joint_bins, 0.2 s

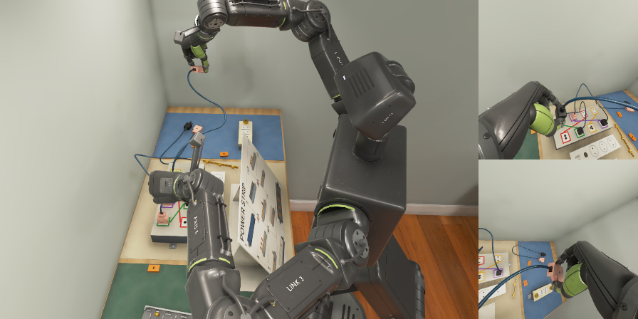R joints 140 24 -115 75 97 -94 62, 536 -194 1260, -10 -14 -99, 91 -42 -3, 16, tips 6 25 123, 16 67 125, 7 46 62, -10 44 56, -22 42 50. L joints 136 61 -122 130 68 -46 115, 466 137 1126, 21 -64 -74, -95 -31 0, 10, tips 11 -30 123, 16 -65 125, 7 -45 63, -10 -43 56, -22 -42 51. Torso joints 412. Base. Camera 109 630 1768, 24 -68 -70, -94 -34 1

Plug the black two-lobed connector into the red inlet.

128 128 128 128 128 128 128 4 128 128 128 128 128 128 128 128 128 128 128 128 128 128 128 128 128 128 128 128 128 128 0 128 128 128 128 128 128 128 128 128 128 128 128 128 128 128 128 128 128 128
